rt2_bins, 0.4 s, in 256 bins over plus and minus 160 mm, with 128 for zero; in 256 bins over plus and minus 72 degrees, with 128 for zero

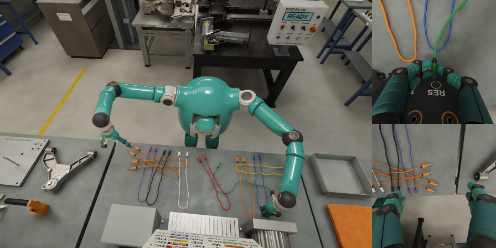R 343 -502 1083, -1 0 -100, 0 -100 0, 126, tips 0 -75 146, 12 74 147, -12 74 147. L 596 361 890, 6 -1 -100, 2 100 -1, 8, tips 0 13 145, 12 -12 146, -12 -11 146. Base. Camera 825 -68 1972, -60 -5 -80, -8 100 0

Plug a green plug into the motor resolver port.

0 128 128 128 128 128 128 0 128 128 128 128 128 128 128 128 128 135 130 126 128 128 128 255 128 128 128 128 128 128 128 128 128 128 128 128
